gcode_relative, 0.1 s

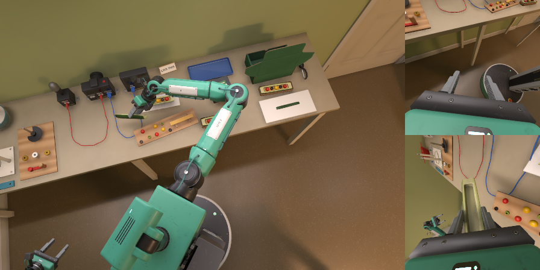R 486 -414 198, 36 68 -64, -19 -62 -76, 41. L 476 264 143, 8 -70 -71, -99 -12 0, 62. Base. Camera -78 -121 1461, 16 -27 -95, -89 -46 -2

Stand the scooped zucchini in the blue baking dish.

T1 G91 G1 X-7.2 Y-15.5 Z3.0 A-3.1 B1.5 C-4.1 S36.8
